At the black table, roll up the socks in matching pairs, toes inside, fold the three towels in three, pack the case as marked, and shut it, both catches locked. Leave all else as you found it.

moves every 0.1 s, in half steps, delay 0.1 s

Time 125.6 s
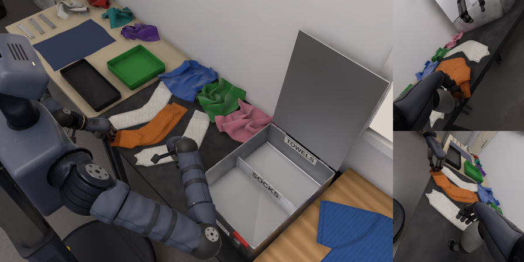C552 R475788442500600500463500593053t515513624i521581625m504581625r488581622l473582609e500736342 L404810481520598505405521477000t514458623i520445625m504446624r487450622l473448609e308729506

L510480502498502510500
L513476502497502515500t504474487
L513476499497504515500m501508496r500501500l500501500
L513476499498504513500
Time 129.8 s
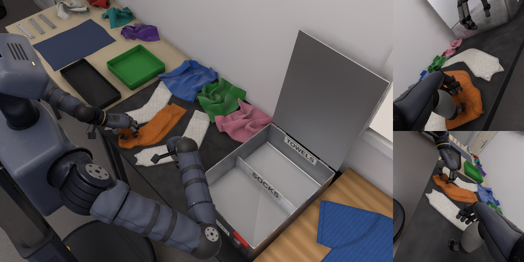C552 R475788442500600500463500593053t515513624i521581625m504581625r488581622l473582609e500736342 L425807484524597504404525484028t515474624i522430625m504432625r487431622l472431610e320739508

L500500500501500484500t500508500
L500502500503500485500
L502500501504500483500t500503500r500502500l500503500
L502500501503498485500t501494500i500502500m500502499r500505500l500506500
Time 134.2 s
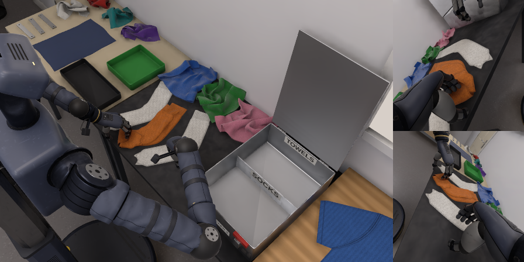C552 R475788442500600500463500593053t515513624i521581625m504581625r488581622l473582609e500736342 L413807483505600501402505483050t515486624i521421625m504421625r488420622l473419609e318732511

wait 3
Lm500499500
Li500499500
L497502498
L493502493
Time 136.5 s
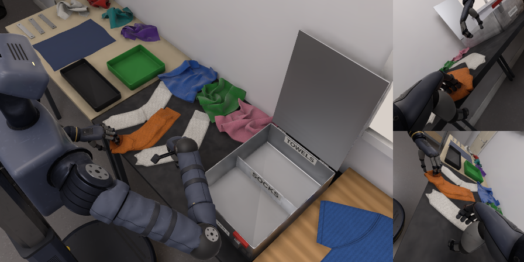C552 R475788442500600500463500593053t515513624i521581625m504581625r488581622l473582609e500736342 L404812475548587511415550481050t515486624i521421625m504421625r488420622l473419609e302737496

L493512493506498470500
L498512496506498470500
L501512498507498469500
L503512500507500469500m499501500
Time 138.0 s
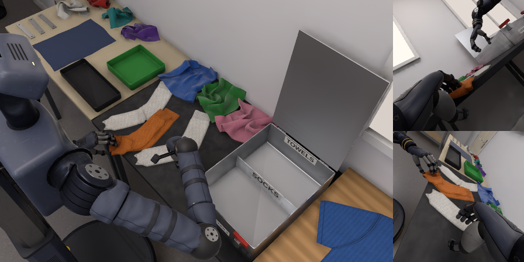C552 R475788442500600500463500593053t515513624i521581625m504581625r488581622l473582609e500736342 L405815474577561519440579486050t515486624i521421625m504421625r488420622l473419609e305748489

L506498502500500497500t500488500i500512500m500512500r500512500l500511500
L506496502t500489500i500512500m500512500r500513499l500511500
L503498502501500498500t500490500i500512500m500512500r500507499l500510500
L503502502t500495500i500508499m500507499r500506499l500505500
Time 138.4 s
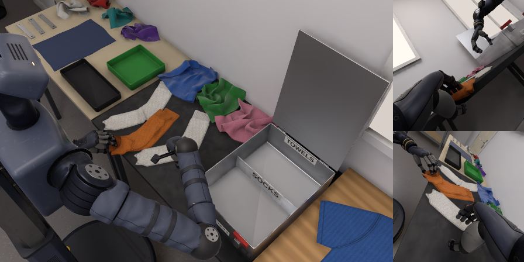C552 R475788442500600500463500593053t515513624i521581625m504581625r488581622l473582609e500736342 L406814474578560519442580486029t515474624i521430626m504430626r488432622l473431609e305749489

L502502501500500500500t500497500i500504499m500501499r500505500l500504500
L502502501498500499500i500506499m500503499r500508500l500505500
L503502502500500497500t500493498i500509498m500505499
L503500502t500499499i500503499m500501499r500504499l500501500
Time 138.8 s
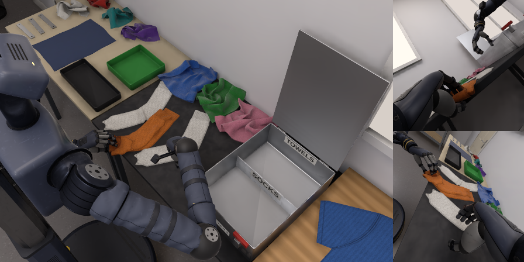C552 R475788442500600500463500593053t515513624i521581625m504581625r488581622l473582609e500736342 L407813475579558519444581486021t515470624i521435626m504433626r487437622l472438609e305749489

L502500501500500500500t500492498i499506498m500503499r500503499l500501500
L503500502500500500500t501487496i499509497m500504498
L503498502501500498500t502482494i499512496m500506498
L503498502500500497500t501487496i500510497m500504499
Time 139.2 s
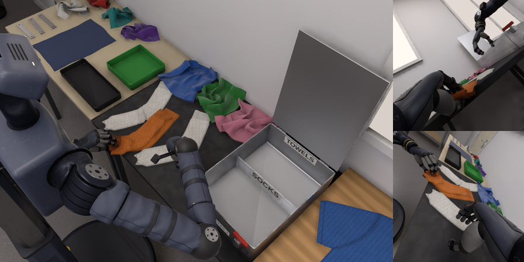C552 R475788442500600500463500593053t515513624i521581625m504581625r488581622l473582609e500736342 L407812475580557520445582487007t516460622i521438625m504437624r487440622l472440609e306749489

L502498501500500497500t501492497
L502500501t501493498i500509498r500502500
Lt500495498i499508498l500501500
Lt500497500i499506499m500502500r500502500
Lt499499500r500502500l500501500
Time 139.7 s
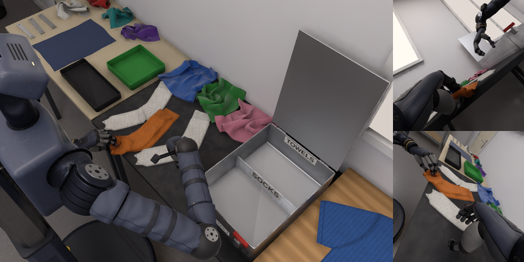C552 R475788442500600500463500593053t515513624i521581625m504581625r488581622l473582609e500736342 L408812475581556520446583487005t516459622i521439625m504438624r487441622l472440609e306749489

Lt499500500i500504499m500501500l500501500
Lt499501500r500503500l500502500
Lt500501500
Lt500502501i500502500
L502500501499500509500
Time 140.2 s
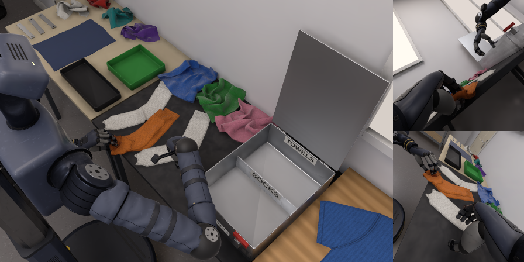C552 R475788442500600500463500593053t515513624i521581625m504581625r488581622l473582609e500736342 L408812475581556520446583487009t516463623i521440625m504438625r487443622l472442609e306749489

L502496501495500521500t500501501i500501500
L502494501492500529500
L503494502494500530500
L502494501494500530500l500501500
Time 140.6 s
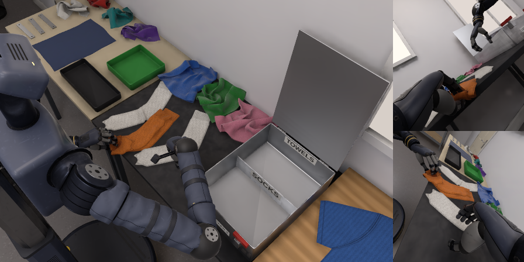C552 R475788442500600500463500593053t515513624i521581625m504581625r488581622l473582609e500736342 L408811475571568518434573484011t515465624i521440626m504439625r487444622l472443609e304746490

L502494501492500529500
L502494501492500529500m500500501
L502494501494500530500
L502494501494500530500i500502500m500501500
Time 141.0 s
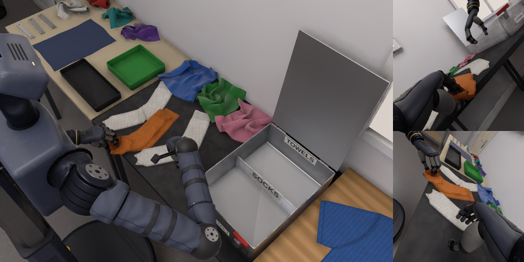C552 R475788442500600500463500593053t515513624i521581625m504581625r488581622l473582609e500736342 L408810475555582514420557481011t515465625i521440626m504438625r487444622l472444609e302741493

L502496501492500529500r501502499
L503498500494500520500
L500500500498500510500
hold
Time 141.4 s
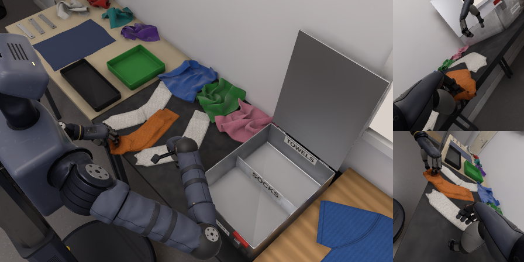C552 R475788442500600500463500593053t515513624i521581625m504581625r488581622l473582609e500736342 L408810475540591510412542479011t515465625i521440626m504439625r488445622l472444609e303738496

hold
hold
hold
L503500502497500508500
L506498502497500515500t500492497i500505498m500503499
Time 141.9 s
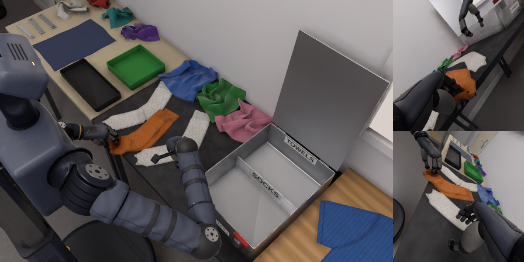C552 R475788442500600500463500593053t515513624i521581625m504581625r488581622l473582609e500736342 L407810475539592510411540479011t515465625i521440626m504439625r488445622l472444609e303738497

L508496503495500518500t501482493i500511496m500505498
L509496501495500518500t502479492i499512496m500506498
L508498503496498519500t501489496i499507497m500503499
L507498500496500519500t501490497
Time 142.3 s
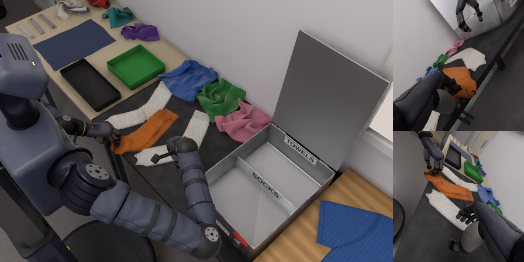C552 R475788442500600500463500593053t515513624i521581625m504581625r488581622l473582609e500736342 L409809475527596507407528477004t516460623i521442625m504442624r488445621l472444609e306737500

hold
Li500508498
hold
Lt501488495i500509497l500501500
Lt501485494i499511496m501504499r500501500
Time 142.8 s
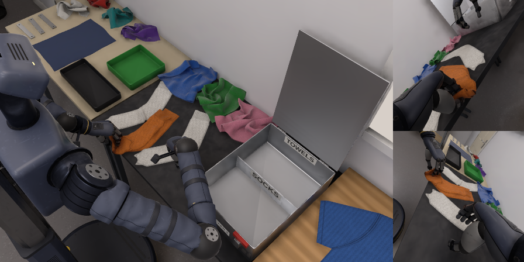C552 R475788442500600500463500593053t515513624i521581625m504581625r488581622l473582609e500736342 L409809475521598505405521477004t516461623i521442625m504442624r488446621l472444609e309737502

Lt502482493i499512496
L500500500499500502500t502478490i499515495m500506498
L502492501497496508500t503475488i499517493m500506497
L505486503497494515500t503473487i499518493m500507497r500501500l501501500
L508480503495494518500t502480492i500514495m501505499
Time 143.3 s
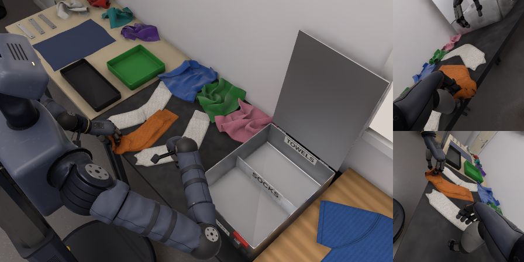C552 R475788442500600500463500593053t515513624i521581625m504581625r488581622l473582609e500736342 L409807475517598504405518475002t515460623i520442626m504443624r488446621l472445609e310737503

L507478500495494518500t501488496i500510497m500502500l500501500
L507478500495494518500t501489496i500510497m500503499r500501500l500501500
L509480501495494518500t501488496r500502500
L514486505495492518500i500510497l500501500
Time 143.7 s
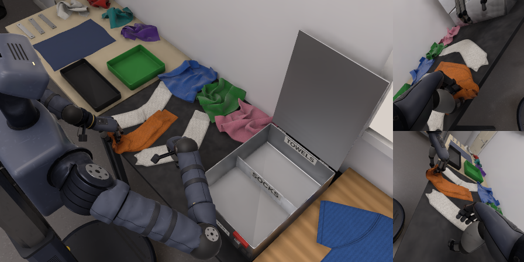C552 R475788442500600500463500593053t515513624i521581625m504581625r488581622l473582609e500736342 L410803476504600501405504470003t515460624i521442626m504443625r488447622l472446609e315738506

L520494506495488518500
L525496505493486517500
L527496507493486517500
L527496507494486515500
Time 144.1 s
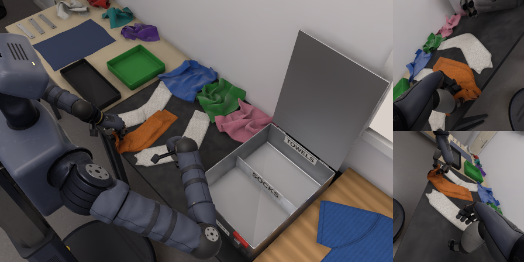C552 R475788442500600500463500593053t515513624i521581625m504581625r488581622l473582609e500736342 L414802477491599495408490462003t515461624i522443626m504443625r488449622l472447609e323742508

L525496505494486515500
L524496507493486517500
L524498507494486515500
L521502508498488506500
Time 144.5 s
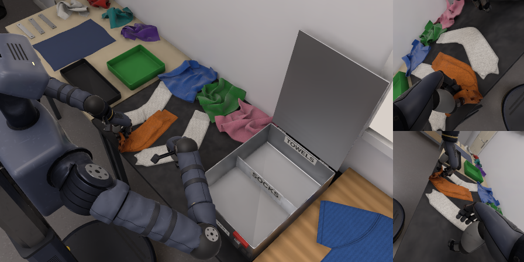C552 R475788442500600500463500593053t515513624i521581625m504581625r488581622l473582609e500736342 L419801478480597489414477454003t515461624i522443626m504443625r488449622l472447609e333747508

L515508506501488498500
L513512506505488493500
L513514506505490493500
L514514507505490493500
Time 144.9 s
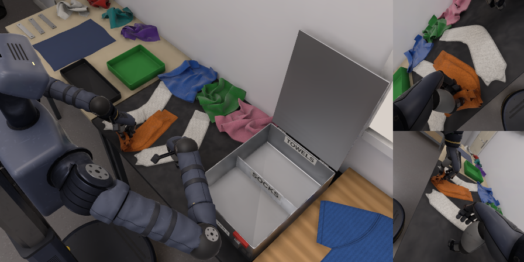C552 R475788442500600500463500593053t515513624i521581625m504581625r488581622l473582609e500736342 L422803479482598488418478446003t515461624i522443626m504443625r488449622l472447609e337750507

L514512507506490492500
L505512503509494487500
L497512498511498484500
L492512494514500480500t502485495i499511496m501504499e472502491
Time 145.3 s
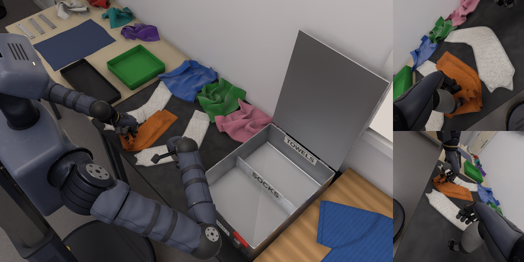C552 R475788442500600500463500593053t515513624i521581625m504581625r488581622l473582609e500736342 L425806481490599493420487441003t515460624i522442626m504443625r488449622l472447609e337752505

L493512495513500482500t502487495i499510496
L497508498508500489500t502484494i498512496
Lt502481492i498514495m500506497r500501500l500501500
Lt503478491i498516494
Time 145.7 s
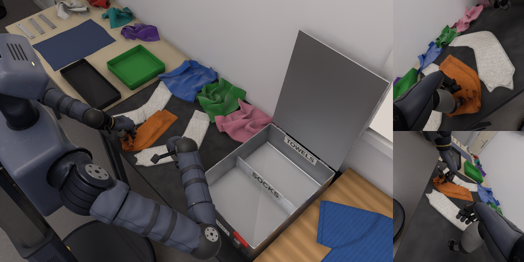C552 R475788442500600500463500593053t515513624i521581625m504581625r488581622l473582609e500736342 L424807480500600500420500441002t515460624i521442626m504443625r488449622l472447609e332752503

Lt503476489i499518493m500507497
Lt504473487i499519492m500508496
Lt504472486i499520491
hold
Lt504473487i498519492l500499500
L503504502502500497500t503486493i497509495m501501498r499493501l499493501
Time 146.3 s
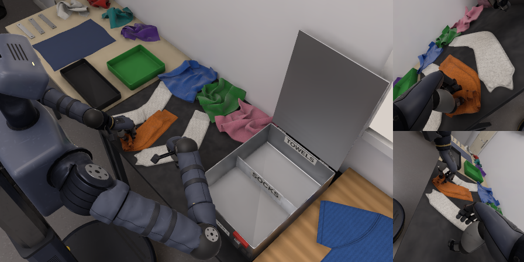C552 R475788442500600500463500593053t515513624i521581625m504581625r488581622l473582609e500736342 L424807480500600500420500441001t515459623i523443626m503443625r488449622l472448609e332752503

L505504503505500493500t501508500i498493499m501489500r499483501l499484501
L505502503506500492500t501522501i499484499m501485500r500478501l500481500
L502500504507500490500t501525502i500483500m500485501r501486499l501484499
L503500502507500490500t501523501r501492499l501490499
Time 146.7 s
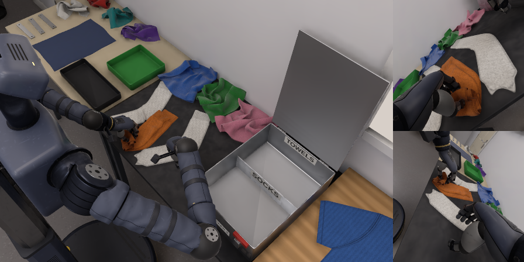C552 R475788442500600500463500593053t515513624i521581625m504581625r488581622l473582609e500736342 L426807481505600504420506441024t515470623i521431625m504430625r487430623l472430610e331753502

L502502501506500492500t500516500i500496500r500496499l501495499
L502502501505500493500t500511500m500499500
L502502504505500496500i500501500l500499500
L502502504t501504500
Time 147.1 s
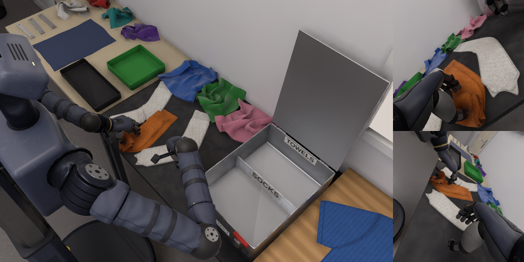C552 R475788442500600500463500593053t515513624i521581625m504581625r488581622l473582609e500736342 L426806481511599508420513441048t515487624i521424625m504424626r488424622l473423609e330753501

L504502505t500501500
L504502505t500499500
L505502503t500497501
L505502503t500496501
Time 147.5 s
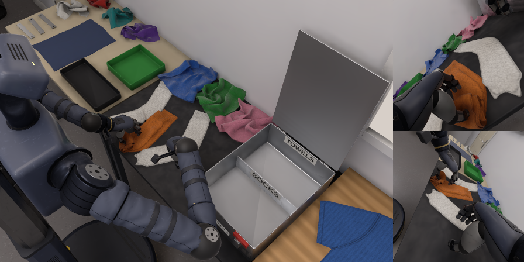C552 R475788442500600500463500593053t515513624i521581625m504581625r488581622l473582609e500736342 L427806482511599508420514441049t515489624i521425625m504424625r487424622l472422609e330754501

L505502506t500495501
Lt500495500
Lt500495500
L500502500t500495500
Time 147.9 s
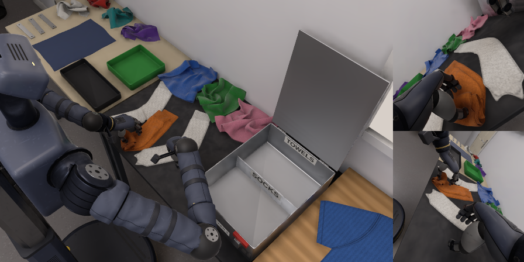C552 R475788442500600500463500593053t515513624i521581625m504581625r488581622l473582609e500736342 L428806483511599509420514441045t515484625i521425625m504424625r487424622l472422609e331754501

hold
hold
hold
L497500498508500489500t500499499
L493498495516498477500
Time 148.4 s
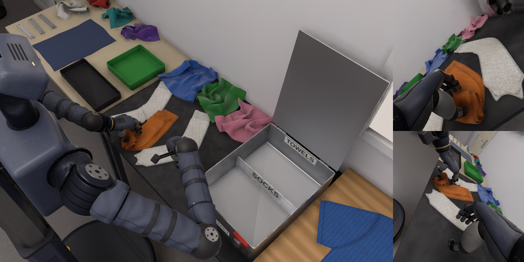C552 R475788442500600500463500593053t515513624i521581625m504581625r488581622l473582609e500736342 L428806483511599509420514441041t515481625i521425625m504424625r487424622l472422609e331754501

L490496493521500470500
L489496495521500470500t500501500e469504478
L489496495522500472500e473504479
L492498494522500472500e476506478
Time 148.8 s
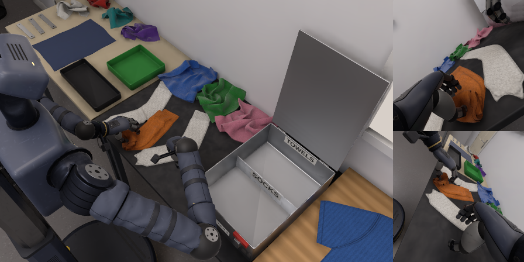C552 R475788442500600500463500593053t515513624i521581625m504581625r488581622l473582609e500736342 L427805482529593521425536444040t515480624i521425625m504424625r487424622l472422609e324755497

L492498494521500470500t500502501
L492498494521500470500
L492498494521500470500t500503501
L492498494519500472500
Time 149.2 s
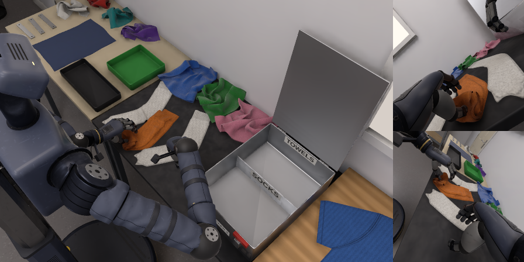C552 R475788442500600500463500593053t515513624i521581625m504581625r488581622l473582609e500736342 L426804481547581535435558452041t515480624i521425625m504424625r487424622l472422609e320756492

L493498495521500473500
L493498495521500473500
L495500497513500482500
Lt500502500
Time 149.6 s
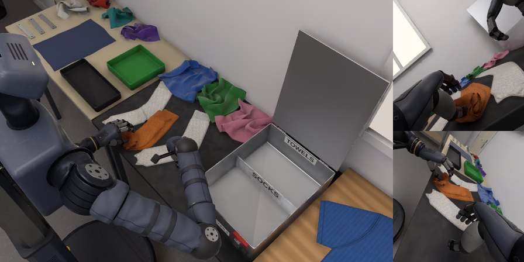C552 R475788442500600500463500593053t515513624i521581625m504581625r488581622l473582609e500736342 L425802480561564546448577462042t515481625i521425625m504424625r487424622l472422609e318759488

L502500501501500498500
hold
Lt500496500i500504500m500505500r500504500l500504500
L498504499t500488500i500512500m500512500r500512500l500512500
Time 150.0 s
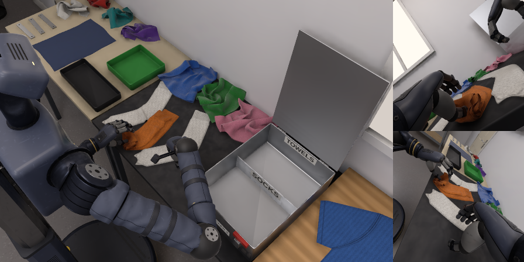C552 R475788442500600500463500593053t515513624i521581625m504581625r488581622l473582609e500736342 L425802480563561547451579463042t515482625i521425625m504425625r487424622l472422609e319759487

Lt500488500i500512500m500512500r500512500l500512500
L497506498t500488500i500512500m500512500r500512500l500512500
Lt500493498i500503499m500502499r500506500l500506500
L497504498t500498500i500503500m500503500
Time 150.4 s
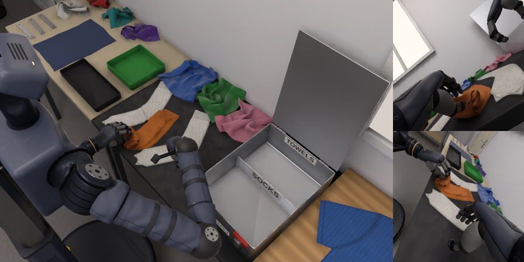C552 R475788442500600500463500593053t515513624i521581625m504581625r488581622l473582609e500736342 L424803480563561547451579464013t515467625i521439626m504439626r487439622l472437609e319760487

L497504498t500497499i500502499m500502499r500506500l500505500
L497506498t501490497i499507498m500505499
L497504498t502482494i499510497m500506498
L497504498l501502500
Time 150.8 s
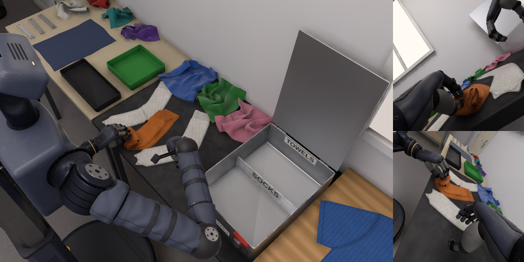C552 R475788442500600500463500593053t515513624i521581625m504581625r488581622l473582609e500736342 L423804480563561547451579463001t516459622i521444624m504443624r487445622l472443609e318760487

L497504498t501493497r500501500
L498504499t500497499i500504499r500502500l500502500
L498504499t500501501i500503500m500500501l500502500
L497504498t500503501i500501500m500499501
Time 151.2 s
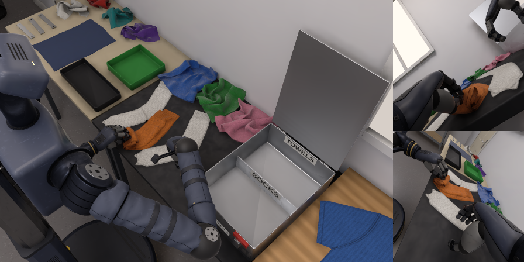C552 R475788442500600500463500593053t515513624i521581625m504581625r488581622l473582609e500736342 L423805479563561547451579464000t516455621i521445624m504446623r487447622l472445610e318760486

L497504498t500503501r500502500l500502500
Lt500503501
Lt500503501
Li500499501
Lt500503501m500499501
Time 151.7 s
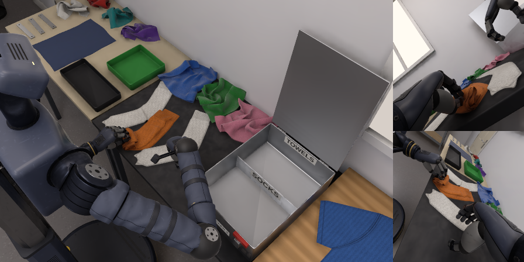C552 R475788442500600500463500593053t515513624i521581625m504581625r488581622l473582609e500736342 L423805479563561547451579464000t515460623i521445625m504445624r487449622l472447610e318760486

L500500500499500502500t500503501
L502500501493500510500
L502500504486500520500
L505498503483500525500e499486519
L505498503481500523500
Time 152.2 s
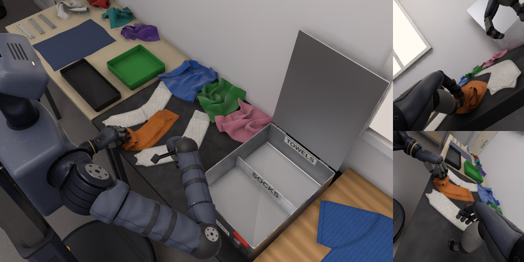C552 R475788442500600500463500593053t515513624i521581625m504581625r488581622l473582609e500736342 L423806479559568544445573460002t515461623i521445625m504444625r487449622l472447610e318759487

L505498503481500523500
L505500503483500525500
L505500503483500525500
L505500503483500525500
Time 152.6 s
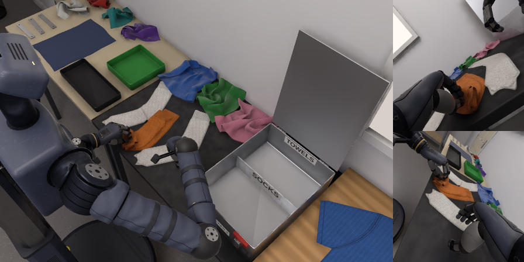C552 R475788442500600500463500593053t515513624i521581625m504581625r488581622l473582609e500736342 L423806479545583534434556451002t515461623i521445625m504444625r487449622l472447610e318757491

L507500505483500525500
L505500503480500525500
L503500502480500525500
L502502504481500528500e529490528
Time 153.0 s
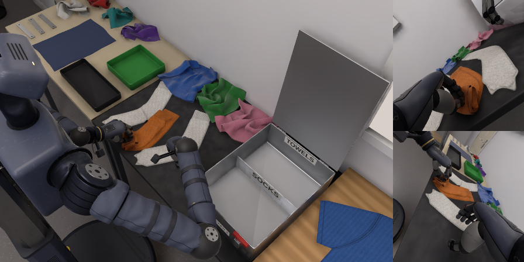C552 R475788442500600500463500593053t515513624i521581625m504581625r488581622l473582609e500736342 L424806480529593522425537444002t515461623i521445625m504444625r487449622l472447610e321755494

L502502501479500530500
L502502501479500530500
L502502501479500527500
L502502501480500525500
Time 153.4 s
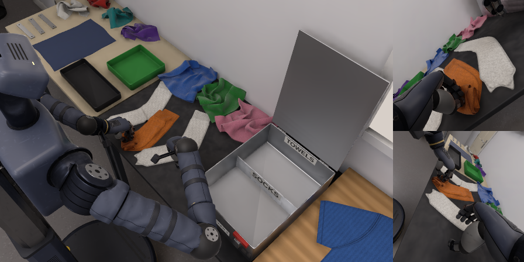C552 R475788442500600500463500593053t515513624i521581625m504581625r488581622l473582609e500736342 L424807480510599508420512441002t515461623i521445625m504444625r487449622l472447610e327754499

L500504500487500518500t500502501
hold
Ll500501500
Lm500501500r500501500
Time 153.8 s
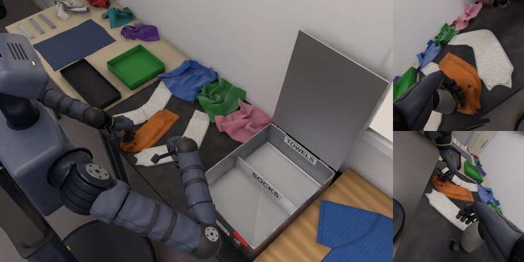C552 R475788442500600500463500593053t515513624i521581625m504581625r488581622l473582609e500736342 L423807480497600498420497440003t515463624i521445625m504444625r487449622l472447610e332753502

L497502500497500500500
L496502499493502507500t500505501i501494501m500494501r499493501l499493501
L494502501491502513500t500515501i501484501m500488501r500482501l498483501
L496502499489502516500t500521500i500481500m500478500r499473500l500474500
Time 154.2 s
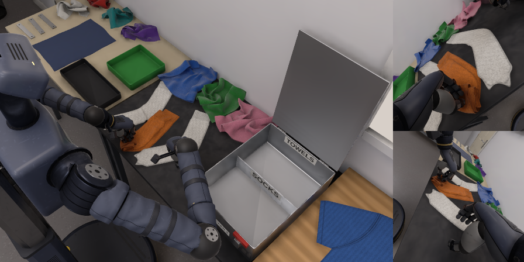C552 R475788442500600500463500593053t515513624i521581625m504581625r488581622l473582609e500736342 L423806479494600495419492441009t515466625i521442626m504442625r487446622l471443610e332753502

L496500499489502516500t500519499i500482500m500481500r501480499l501482499
L499500502490502515500t500510499i500482499m500483499r502487498l501490499
L499502502491502513500i500486499m500488499r502490498l501495499
L497502500494502508500i500489499m500491500r501492499
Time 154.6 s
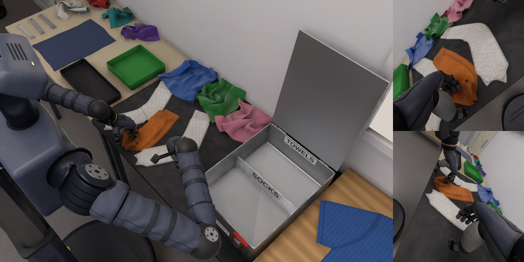C552 R475788442500600500463500593053t515513624i521581625m504581625r488581622l473582609e500736342 L422806479483598488420479444049t515486624i521422625m504421624r488421621l472421610e335752504

L494504498498502503500i500492500
L494504498499504502500m500497501
L494504498i500497501m500499501r499501501
L494504498502502501500m500500501r499504501
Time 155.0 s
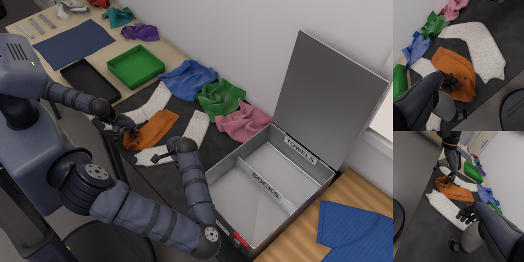C552 R475788442500600500463500593053t515513624i521581625m504581625r488581622l473582609e500736342 L421805478481597487419476446055t515486624i521416624m504416624r489415620l472419609e336751505

L492504497502502501500i500500501m500502501r499505501
L492504497499502502500i500501501m500502501
L492504497499502502500i500502501m500503501
L492504497499502502500i500503501m500503501
